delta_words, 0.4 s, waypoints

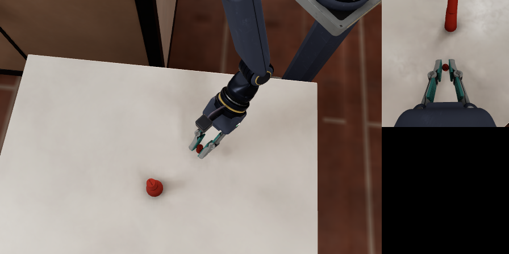R 26 770 197, -44 77 -47, -74 0 68, 16. Camera 1600, 1 95 30, 100 -1 0

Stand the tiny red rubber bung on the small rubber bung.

R left 64 up 78 near 49 cw 1 close 5
